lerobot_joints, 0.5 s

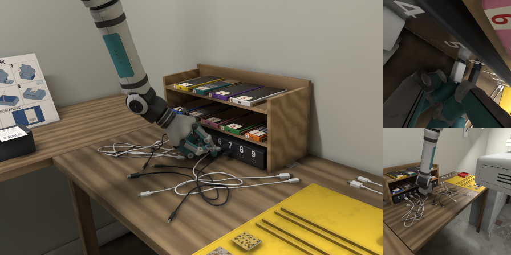R joints -20 70 93 69 -38 45, 684 76 13, 61 -39 -68, -27 -92 29, 2, tips 0 1 139, -21 7 90, 2 13 148, 11 5 117, 9 -6 116. Torso joints 808. Base. Camera 160 -779 459, 45 82 -34, 86 -50 -7
{"j1.pos": -20.3, "j2.pos": 69.6, "j3.pos": 93.3, "j4.pos": 69.3, "j5.pos": -38.5, "j6.pos": 44.7, "grip.pos": 1, "thumb_x.pos": 0.0, "thumb_y.pos": 0.7, "thumb_z.pos": 139.1, "index_x.pos": -20.9, "index_y.pos": 7.4, "index_z.pos": 90.2, "middle_x.pos": 2.3, "middle_y.pos": 13.4, "middle_z.pos": 147.9, "ring_x.pos": 11.0, "ring_y.pos": 4.9, "ring_z.pos": 116.9, "little_x.pos": 9.1, "little_y.pos": -6.2, "little_z.pos": 115.7, "t1.pos": 808.4, "forward.pos": 0.0, "left.pos": 0.0, "turn_left.pos": 0.0}

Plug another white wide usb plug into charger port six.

{"j1.pos": -20.1, "j2.pos": 69.8, "j3.pos": 92.1, "j4.pos": 69.6, "j5.pos": -38.5, "j6.pos": 44.0, "grip.pos": 0, "thumb_x.pos": 0.0, "thumb_y.pos": -6.6, "thumb_z.pos": 140.9, "index_x.pos": -19.9, "index_y.pos": 6.6, "index_z.pos": 93.2, "middle_x.pos": 4.3, "middle_y.pos": 6.1, "middle_z.pos": 145.9, "ring_x.pos": 10.9, "ring_y.pos": -2.9, "ring_z.pos": 110.5, "little_x.pos": 12.1, "little_y.pos": -3.4, "little_z.pos": 110.6, "t1.pos": 808.3, "forward.pos": 0.1, "left.pos": 0.0, "turn_left.pos": 0.0}
